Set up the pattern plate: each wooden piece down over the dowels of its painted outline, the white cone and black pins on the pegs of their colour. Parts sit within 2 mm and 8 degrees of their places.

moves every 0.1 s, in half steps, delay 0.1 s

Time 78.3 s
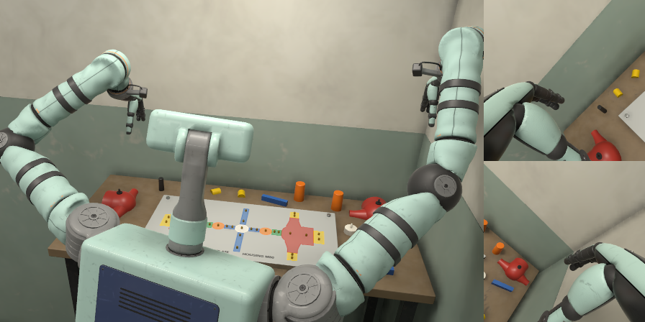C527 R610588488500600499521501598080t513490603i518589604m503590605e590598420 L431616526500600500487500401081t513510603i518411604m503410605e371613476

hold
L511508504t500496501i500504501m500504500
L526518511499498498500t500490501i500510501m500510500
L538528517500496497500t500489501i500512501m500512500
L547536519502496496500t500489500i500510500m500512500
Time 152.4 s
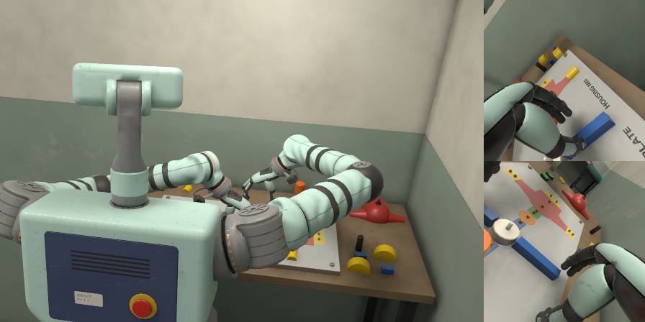C527 R523676535499600500404499528062t513502605i518577605m504576605e570620463 L505675492504600499400504506031t513483605i518439605m503439605e410654498

R578480559502528499500
R576482558502530499500e484516519
R576482558500530497500e476526528
R571484554500526497500e469526531
R558486544500522497500e465520534
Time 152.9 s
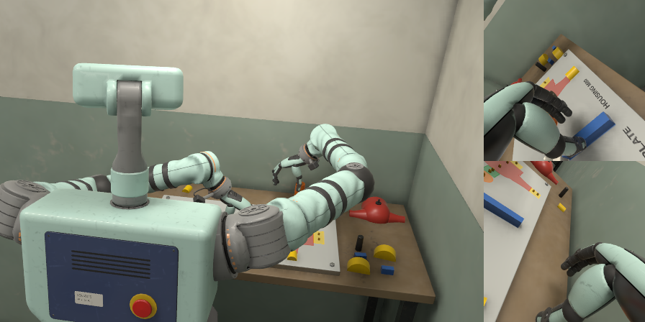C527 R544672551499600500415499552062t513502605i518577605m504576605e565624469 L505675492504600499400504506031t513483605i518439605m503439605e410654498

R541488531500516497500e466512528
R527492519500512497500e471508525
R516494511
hold
R496496498502502499500
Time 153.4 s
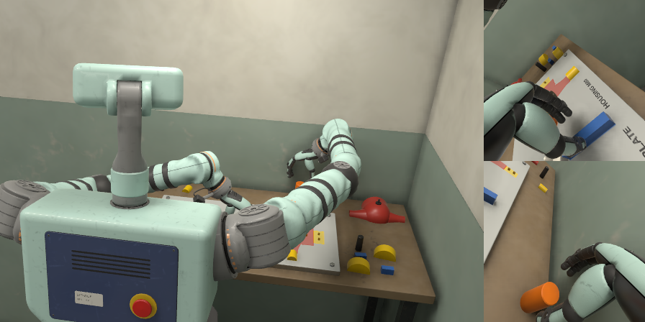C527 R552670557500600499420500560062t513502605i518577605m504576605e560625474 L505675492504600499400504506031t513483605i518439605m503439605e410654498

hold
hold
R499514496t500504500i500494500m500495500
R499532496502500499500
R498536497t500504500i500494500m500495500
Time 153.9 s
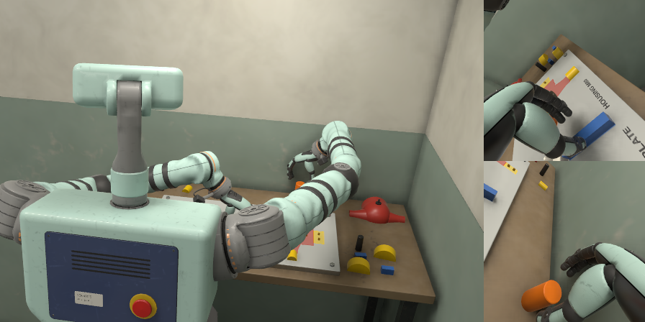C527 R552674557500600500420500561056t513504605i518572605m504573605e560627473 L505675492504600499400504506031t513483605i518439605m503439605e410654498

R498534497t500504500i500494500m500495500
R498528497t500504500i500495500m500495500
R496518495i500495500m500495500
R496510495t500504500i500495500m500495500
R498506497t500504500i500495500m500495500
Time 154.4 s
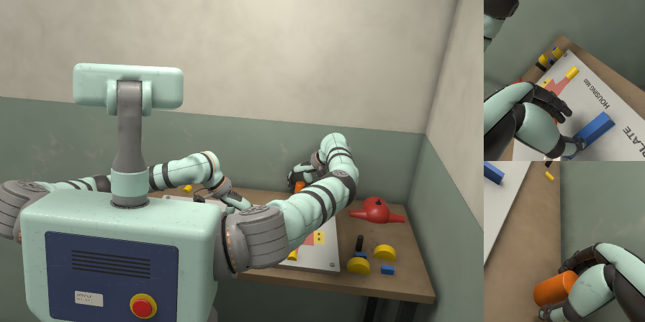C527 R552682557500600500420500561043t513509605i518565605m504565605e560631473 L505675492504600499400504506031t513483605i518439605m503439605e410654498

Rt500504500i500495500m500495500
Rt500504500i500495500m500495500
Rt500505500i500495500m499495500
Rt500505500i500495500m499495500
Rt500505500i500495500m500495500
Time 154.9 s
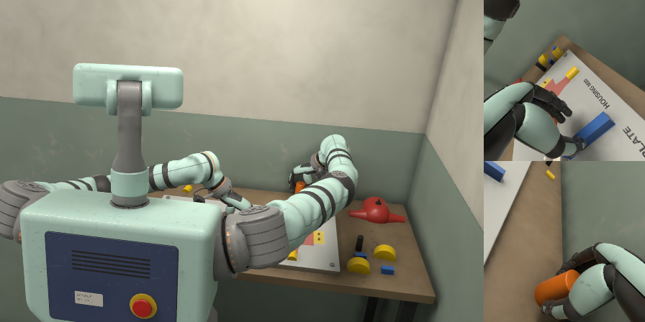C527 R552683557500600501420500560030t513515605i518557605m503558605e559632474 L505675492504600499400504506031t513483605i518439605m503439605e410654498

Rt500501500i499500500m500495500
Rt500502500i500499500m500499500
R496496495t500508499i500496499m500499499
Rt501513497i500492498m500498498
Ri500493498
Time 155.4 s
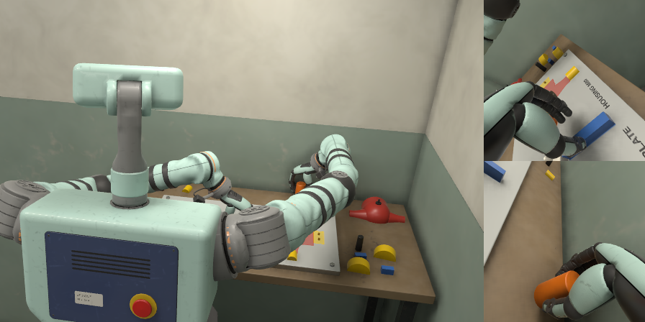C527 R552683557500600501420500561027t513517605i518556605m503556605e560632473 L505675492504600499400504506031t513483605i518439605m503439605e410654498

Ri500492498m500495499
hold
Ri499492498
R495496494
hold
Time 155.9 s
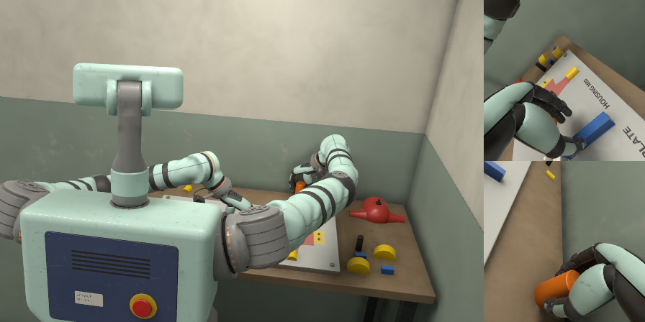C527 R552683557500600501420500561026t513517604i518556605m503556605e560632473 L505675492504600499400504506031t513483605i518439605m503439605e410654498

Rt501512498
hold
Rt501513498
Ri500492498 L496490501500498500500t500505500i500495500m500495500
L494478505500492500500t500510500i500489500m500489500
Rt500514497 L489472516503486500500t500511500i500488500m500489500
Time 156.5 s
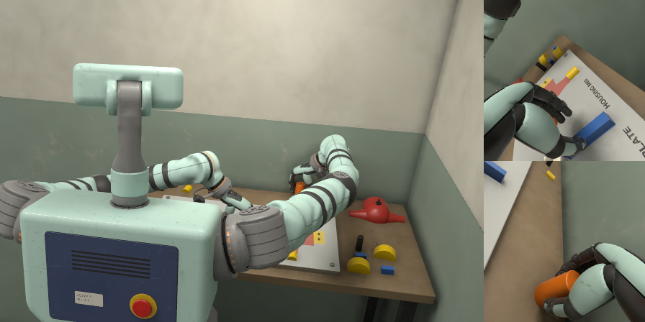C527 R552683557500600501420500561026t513517605i518556605m503556605e560632473 L504674492504600499400504504036t513485605i518436606m503436605e410653499

Ri499491498m501495498 L481476527503480500500
R498492497 L470484543504474502500
R498484497t501514497 L463490558506470501500
R492474493i499491497 L460496566506468501500m500499500e468500504
R486464488t502515497 L460502566505466504500e471502502
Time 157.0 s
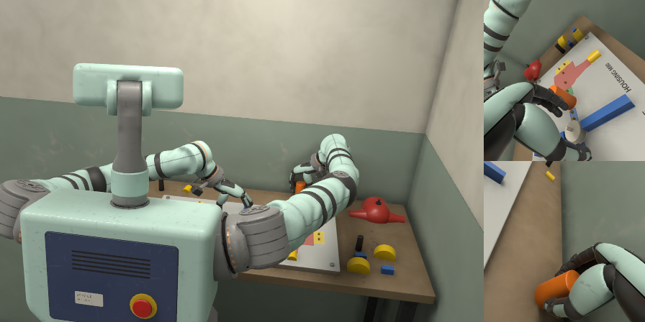C527 R552681557500600501420500560026t512517605i518555606m503556605e561631472 L497670505503600503402504481055t513494605i518426606m503427605e402649501

R472462476 L458504564505464504500
R450468460 L460502563505464504500
R431476449 L458502564505466504500
R420484440e532478463 L460502566505466504500
R413488435e526476468 L460504566505466504500
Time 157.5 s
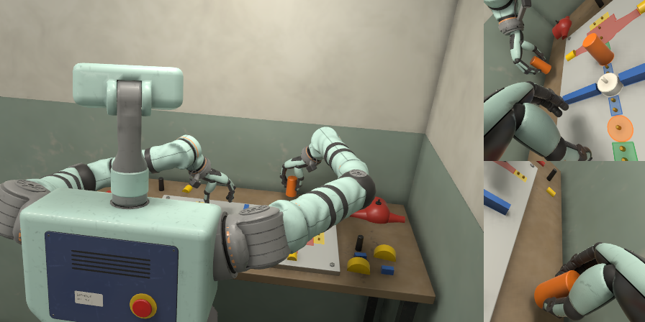C527 R540674548501600501421500561026t513517605i518555605m503556605e571624462 L486671524498600507414502449056t513495605i518426606m503426605e395648502

R410488435500500503500e519480473 L460504566505466504500
R412490436e511482484 L460504566504464505500
R413488435 L460502566504464505500
R410488435 L460502566504466505500
R412488436 L460502566505466506500
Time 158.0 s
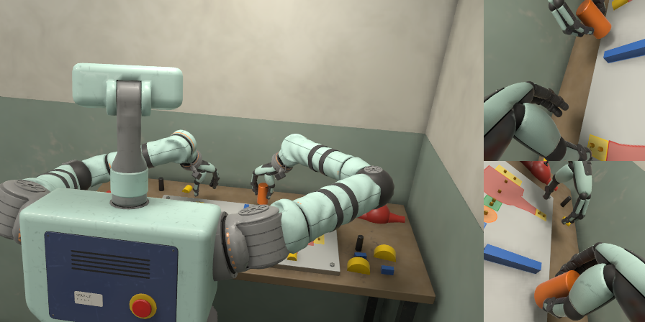C527 R516671530501600502421499561026t513517605i518555605m503555605e575618456 L475673543491599508436501423056t513495605i518426606m503426605e393645502

R412488436 L461502565505466506500
R412488436 L461504565504466505500
R420492440 L465506557504468505500
R433494451 L474508545502474503500
R453500465 L481512532502482503500
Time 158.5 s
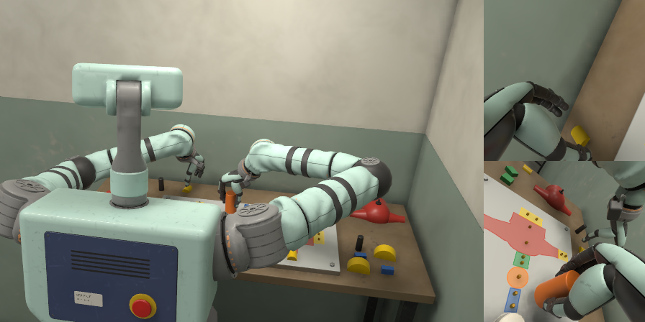C527 R493669514500600501421499561026t513517605i518555605m503555605e572615460 L465676561484598506463500407056t513495605i518426606m503426605e397643503

R474510479 L489514516502488503500
R488512491 L495510504501492502500
R495504496 L497502500
R498498497501500502500
hold
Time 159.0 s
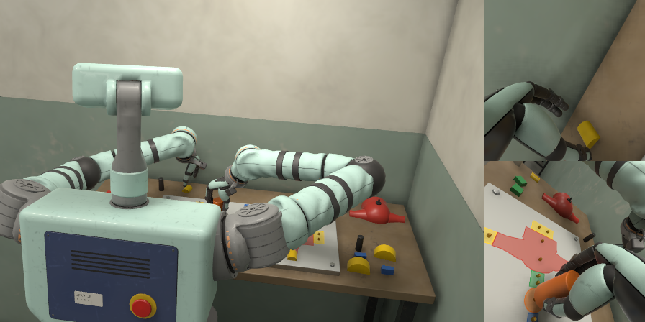C527 R488672510500600501421499561026t513517605i518555605m503555605e571616462 L463679564482598505471500404056t513495605i518426606m503426605e399644503

hold
hold
hold
R500498500
hold
R500498500
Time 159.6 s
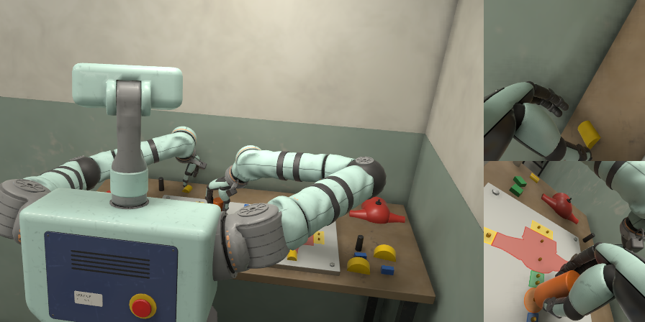C527 R488672510499600501421498561026t513517605i518555605m503555605e571616461 L463679564482598505471500404056t513495605i518426606m503426605e399644503

hold
hold
R498508497499500498500
R496518495
R498518497
